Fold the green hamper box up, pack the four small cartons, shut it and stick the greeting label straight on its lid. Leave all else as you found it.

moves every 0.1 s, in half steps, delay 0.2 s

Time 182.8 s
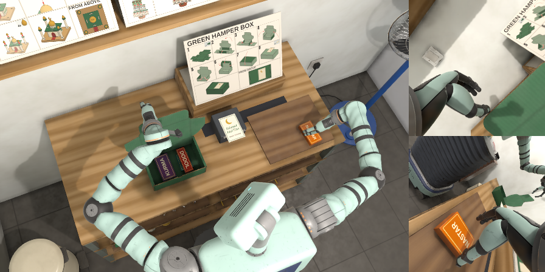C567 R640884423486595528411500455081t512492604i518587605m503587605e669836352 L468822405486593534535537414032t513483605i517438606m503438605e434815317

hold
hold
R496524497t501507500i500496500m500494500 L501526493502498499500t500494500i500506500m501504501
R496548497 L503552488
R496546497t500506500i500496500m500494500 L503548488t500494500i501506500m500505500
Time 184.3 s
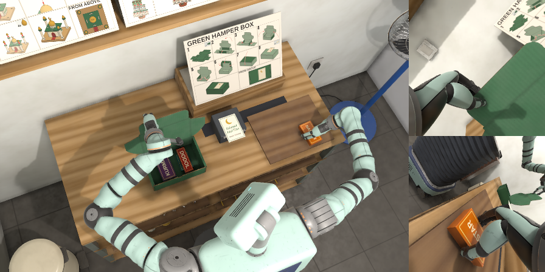C567 R639895423486595528411500455056t513504605i518573605m503573605e666842352 L469835403486593535536538415002t513469605i518453606m503455606e434823314

R497494499t504543487i499473495m500485497 L499510494513500505500t506463476i498527484m501513493
R497484499t504542486i499471494m501482496 L498510492519500509500t506464477
R499470498 L500512491527500512500m500513492
R499444498 L502518490530500512500
R497426499499500498500 L501522488533500513500
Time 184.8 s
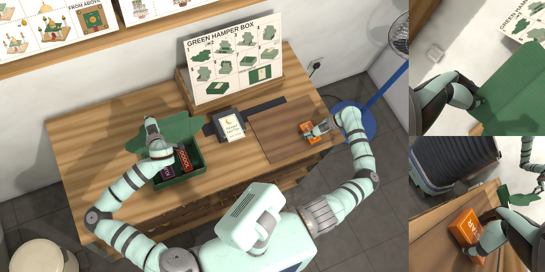C567 R640893423486595528411500455051t513509605i518572605m504573605e667841352 L470836402480585549533553422000t512465604i517456605m502455605e433828311

R497448499 L500526487535500513500
L502532486533500513500e500540476
L502536486533500513500t506467478e502540477
R497494499 L503538483533500513500e506542475
L503538483533500513500e510542478
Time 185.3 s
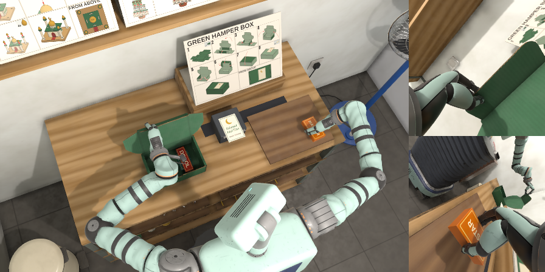C567 R640883423487595527411500455051t513510605i518572605m504573605e669835352 L470840399471565570525576440000t512464603i517456605m501455604e432836306

L503540483533500513500e513542481
L503542483533500513500e515544484
L502540486530500512500e516538488
L500528491519500507500
hold
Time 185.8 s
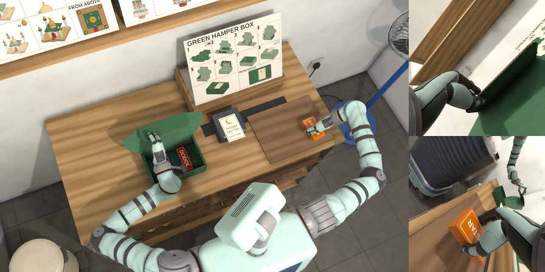C567 R640883423486595527411500455051t513510605i518572605m504573605e669835352 L472848396464536586514593467000t512466604i517456605m501455604e435847300

L498508496
hold
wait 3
R496494497
hold
hold
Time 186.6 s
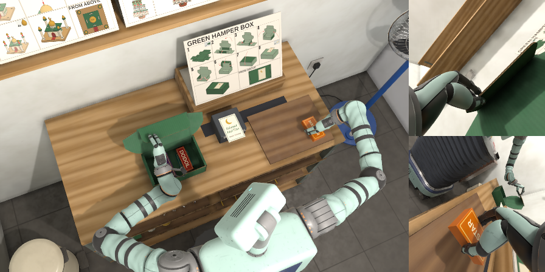C567 R639883423486595527411500455051t513510605i518572605m504573605e669835352 L472850395463529588511596473000t512466604i517456605m501455604e436850299

Lt505464477
hold
R489496496 L496502497494500496500t502480491i499514494m502507497
R472494493 L498498496489500494500t501500500i500501500m500501500
R457490489 L500492496483498492500t500501500i499499500m500499500
R445488486 L500484496480498490500t500501500i499499500m499498500
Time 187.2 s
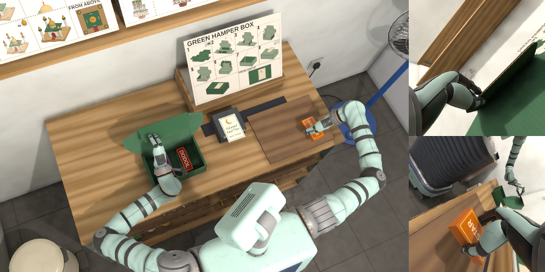C567 R638883423486595527411500455051t513510605i518572605m504573605e669835352 L472850395463531588512595471000t513467604i518456605m501455604e436850299

R432488483 L501476493476498487500t500501499i499498499m499497499
R415486478501502502500 L503468488470498488500t500502499i500498499m499497499e491478509
R403484477 L501462484467500487500t500508500i500491499m500491500e487470510
R399484477 L495458480466500485500t500513500i500484499m501487501
R398484475 L475462474469500486500t500517501i500480500m502483502
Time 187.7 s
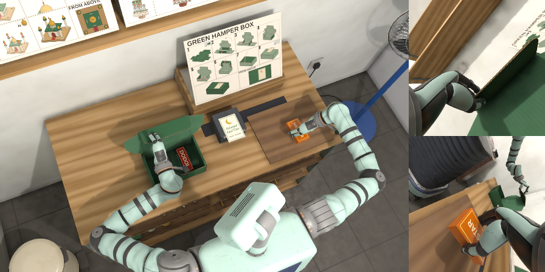C567 R619880419487595528410501456051t513509605i518572605m504573605e669836351 L473845393466554577522584451005t513469604i517452605m500451604e435847300

R400484474 L446476470473502488500i500487500m502489501
R400484474501502502500 L425488467478500490500i501495500m502494500e454436440
R399484477 L417494464486500493500e460432428
R399484477 L432500468495506503500m501499500e469446424
R399484477 L461506474502516514500i500500501e480460434
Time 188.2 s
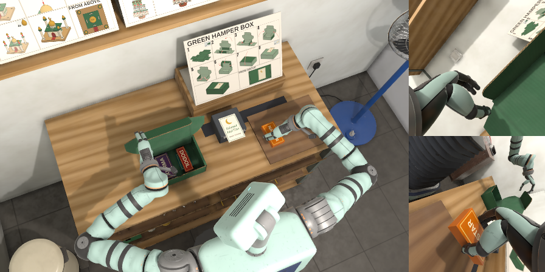C567 R588877412487595528410501457051t513509605i518572605m504573605e662840359 L458839385474575561530566431041t513487605i518433605m503434605e424831288

R400484476 L479510479507522523500e486468442
R401486478500502500500 L484512481509524524500
R399486478 L485512483509526524500
R399486477 L483510482509526524500
R400490476501500502500 L484510481509526524500
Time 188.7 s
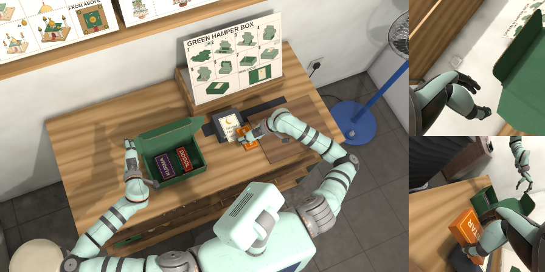C567 R563874406488595528409501458051t513509605i518572605m504573605e651844368 L451842380473568568506572431042t513488605i518433606m503433605e421823274

R400496476e417524530 L484512481509526524500
R400502476501502502500e412526523 L485512483509526524500
R401502473e413520521 L485510483510526526500
R402500469e413516516 L485510483509526524500
R403500466501502502500 L485510483509526524500e507522472
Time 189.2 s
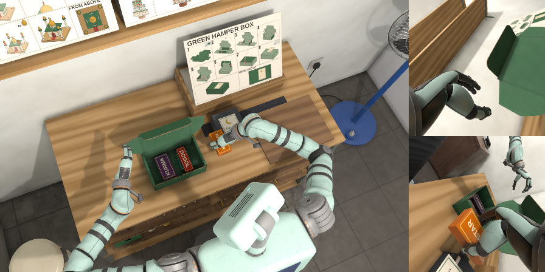C567 R532874399488595528409501459051t513509605i518572605m504573605e625849379 L446845375477554581468575442042t513488605i518433606m503433605e421819260

R404500465 L485512487510526526500e507530477
R404500465m499483497 L485516496510524526500e503520501
R403502463501502502500 L488518503508524527500e496494520
R406510464 L491518504508526527500
R411516466 L493518503507526525500
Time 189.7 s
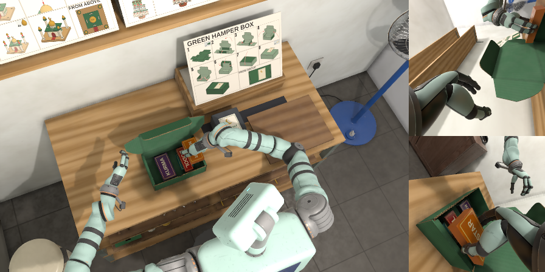C567 R508875391488595528408500460051t513509605i517572605m503573605e605851381 L442849373485543589442569457042t513488605i518433606m503433605e422823255

R419522467 L495516504507526523500e492468544
R429530471 L495516504507524521500e491448561
R450546479 L490514502507522521500e494436569
R466556485 L490514502506522522500e500440575
R482548491t502542485m501483497 L491516504507522523500e506446583
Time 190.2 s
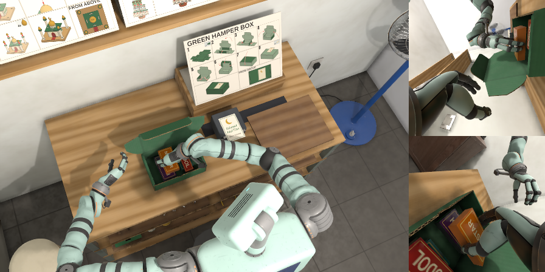C567 R485882382488595528408500460050t513509605i517572605m502572605e583852376 L439855375498534594420556479042t513488605i518433606m503433605e420814266

R497530495 L489518505507524523500e513450595
R503514496 L489518505506526526500e522456609
L489518505506524526500e533462613
L493510503505516520500e527478578
Le514492535
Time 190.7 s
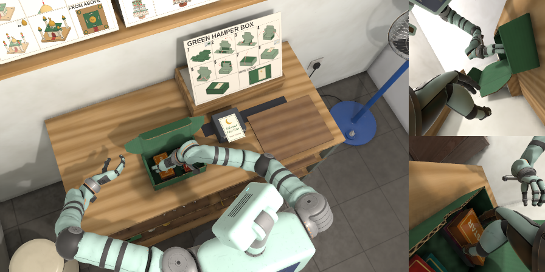C567 R481892381487595529408500460051t512509605i517572605m502573605e579857371 L436860376514528595407537503042t513488605i518433606m503433605e423799290

L504498498
hold
hold
hold
R504496500 L504498500
R507498501 L507498501
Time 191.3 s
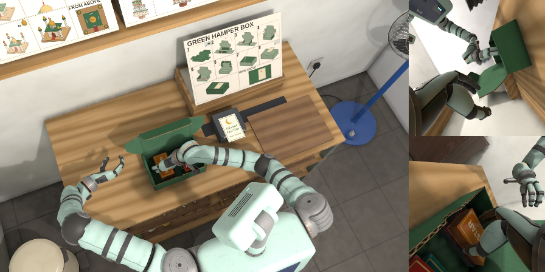C567 R481892381487595529408500460051t512509605i517572605m502573605e579857371 L435861376516527595405531508042t513488605i518433606m503433605e426795300

hold
hold
hold
L502496499
hold
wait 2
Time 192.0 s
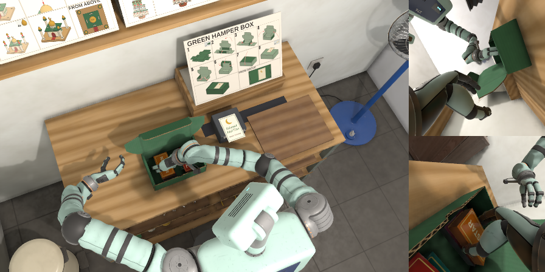C567 R482892381487595529408500460051t512510604i517572605m502573605e580857371 L435862377516528595405531507042t513488605i518433606m503433605e426796300

hold
R502498499t501522496i500485499m501491499 L500494496496490495500e494500483
R501496497499500498500t500499500i500499500m500499500 L497492493494478492500
R500490496i500501500m500501500 L494490492494476492500e490494465
R501478497t500499500i500502500m500502500 L495490494492476493500e489498461
R507444501i500502500m500502500 L495490494491476491500e488500459
R521418503500502500500t500499500i500503500m500503500e501482511 L495490494493476490500e492500464
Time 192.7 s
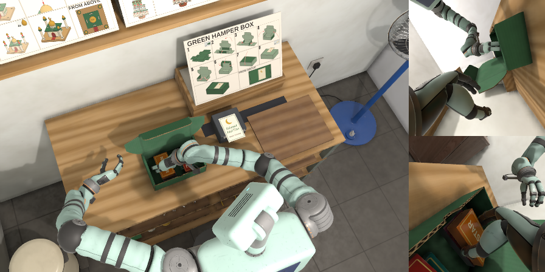C567 R482890381488595528408500460056t512506604i517574605m503574605e579856372 L433861376502532595408537489042t513488605i518433606m503433605e424794291

R557430513t501492499i500508500m500508500e543482531 L496490491494476492500e494502468
R588458523500504500500t501489500i500510500m500510500 L495492494492476493500e494504463
R603470527500504500500t501493500i500506500m501506500 L496490497492476493500e495506465
R604472529501502502500i501500500m501501500 L496488495494476492500e496504469
R588478528505492506500t500501500i500497500m501497500 L494490492493476490500e497502470
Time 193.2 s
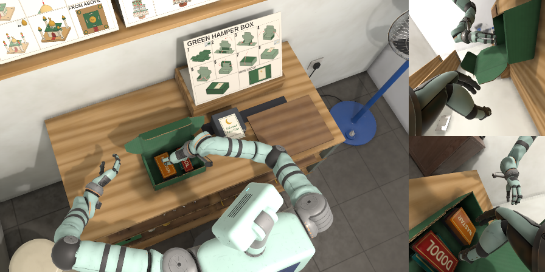C567 R495876385489595529407500463074t512498604i517584605m503583606e589852378 L431860375484539591415542467042t513488605i518433606m503433605e422794282

R572486526510482513500i500497500 L492492493493476490500e498504477
R565490527513476518500 L493490494494476492500e498506477
R562492529516474519500i500499500 L493490494492476493500e499504478
R562494529516474519500 L493490494492476493500
R561494527516474521500 L496490495494476492500
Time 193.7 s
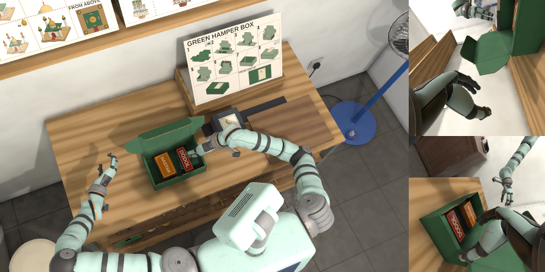C567 R516871393473590534414493450071t513498604i518581605m504581606e613854379 L428858373468547582430546446042t513488605i518433606m503433605e422795273

R559494528516474521500 L496490495493476490500
R556494529516474521500 L493492494493476490500
R545494530519476522500 L493492494494476492500
R531494530519478522500 L494490496492476493500
R520496528522480523500 L491490495492474493500
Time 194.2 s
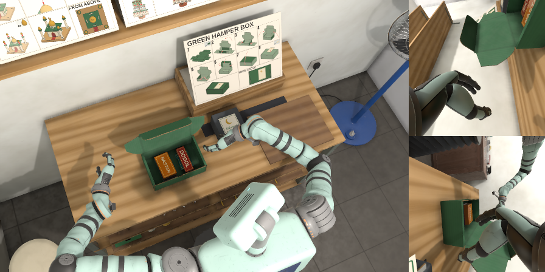C567 R531869401447576538431487429071t513498604i518581605m504581606e630857372 L425857371455556569449547428042t513488605i518433606m503433605e422794270

R513496527524484524500 L491490495494474492500
R510498526524484524500 L491492495493476490500
R509498529524484524500 L493492494491476491500
R509496529524484524500 L493492494492476493500
R505496535524484524500 L494490496494476492500
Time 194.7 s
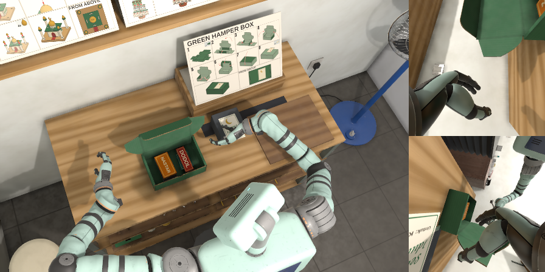C567 R535868409425553540448490415071t513498604i518581605m504581606e632862367 L422855370445565553471545415042t513488605i518433606m503433605e422792270

R487498563524484522500 L496492497496486495500
R472498582521486521500
R477498555513492514500
hold
hold
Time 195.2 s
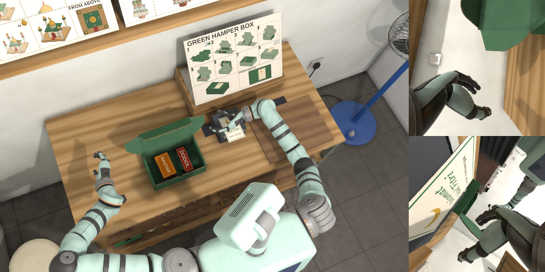C567 R531867425410527535463498407071t513498604i518581605m504581606e619863371 L421855369442569543484542411042t513488605i518433606m503433605e423790272

R505494496502502499500
R502496499
hold
hold
L499498498
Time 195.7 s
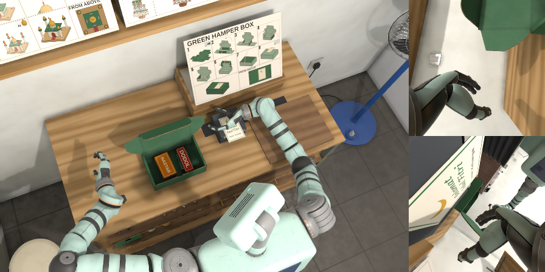C567 R531867426410526536463500407071t513498604i518581605m504581606e617862372 L421855369442569543484542411042t513488605i518433606m503433605e423790272

R500496496
hold
R501498497
hold
hold
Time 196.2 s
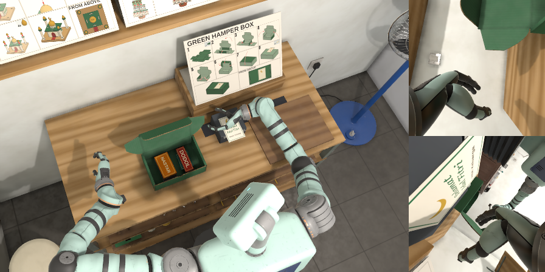C567 R531867425410526536463500407071t513498604i518581605m504581606e617862372 L420855369442569543484542411042t513488605i518433606m503433605e423790272

R502496499 L500496500
L497494504500498504500
L489488510496496511500
L482484517495496518500
L476480524491494524500e498504525
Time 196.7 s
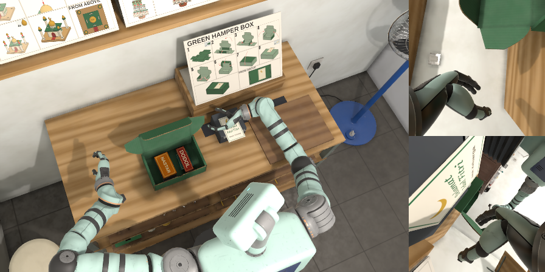C567 R531867425410526536463500407071t513498604i518581605m504581606e617862372 L419854370440568542484541410042t513488605i518433606m503433605e423790272

L471476529488492530500e498512529
L469474532483490534500e498516538
L468472535477488535500e498522543
L469472532471488533500e500526547
Re499504503 L474480530463488530500e500532548
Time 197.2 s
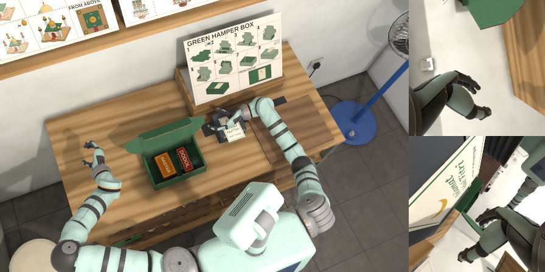C567 R531867426410526536463500407071t513498604i518581605m504581606e617862372 L410848378421554529482525405042t513488605i518433606m503433605e422792279

L480486527455490526500e502538547
L488498521446494516500e504546551
L498510514437502507500e506550546
L509520509432514496500e508558545
L519530502431526484500e510562541
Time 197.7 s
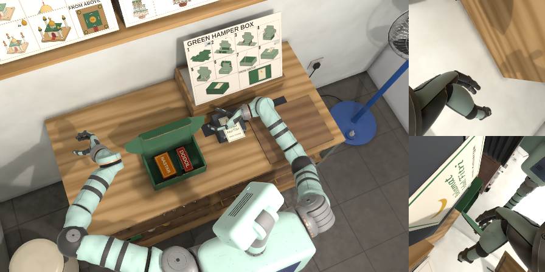C567 R531868426410526536463500407071t513498604i518581605m504581606e617862372 L404846384409541502488478403042t513488605i518433606m503433605e423801291

L528544498434540471500e512570534
L536546497442554461500e514570526
L545550492454568453500e516572521
L549546491468578446500e518574516
L549542491488582442500e520574510
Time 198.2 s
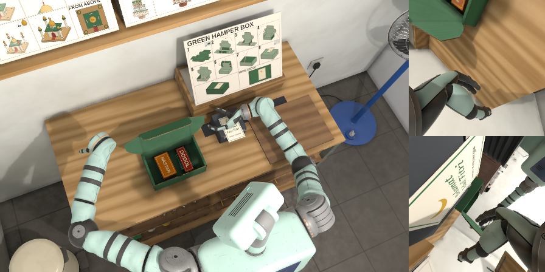C567 R531867426410526536463500407071t513498604i518581605m504581606e617862372 L411858385422563504446437444042t513488605i518433606m503433605e425818300

L549536491508582441500e522572505
L543524489528576443500e522566499
L535516486543568445500e524562495
L526508486554558451500e523558493
L516500486560544459500e523552492
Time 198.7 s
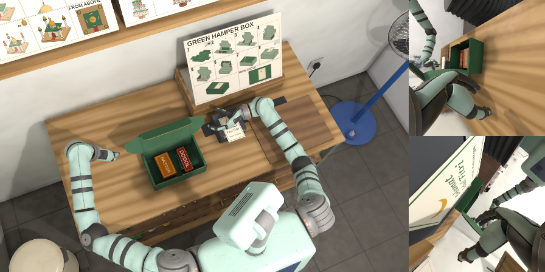C567 R531867426410526536463500407071t513498604i518581605m504581606e617862372 L426869384486587548402480507042t513488605i518433606m503433605e430837300

L506496484562530467500e520544491
L500494480558520473500e519536489
L495492480552512478500
L494494483542506485500
L497494488529502491500
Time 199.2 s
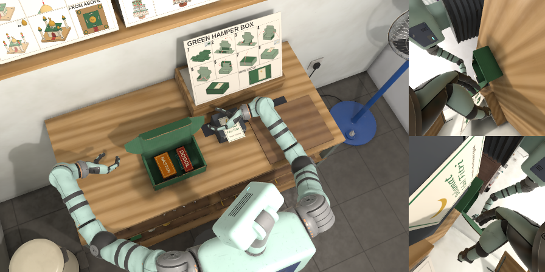C567 R531867426410526536463500407071t513498604i518581605m504581606e617862372 L429868380532545583406501535042t513488605i518433606m503433605e435851296

L498496492515500495500
L501496497505500497500
L502496499
hold
hold
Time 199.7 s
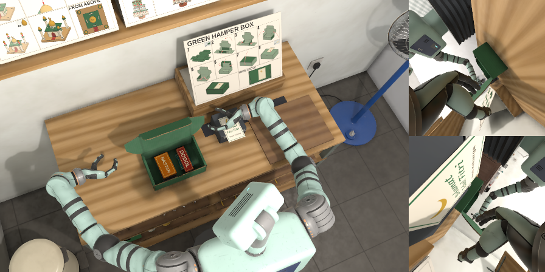C567 R531867426410526536463500407071t513498604i518581605m504581606e617862372 L428868379536526590407500537042t513488605i518433606m503433605e438855294

hold
hold
L503494496
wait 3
R487498491t500506500i500495500m500495500 L529496520
R470496483t500512500i500489500m500490500 L555496538502500499500
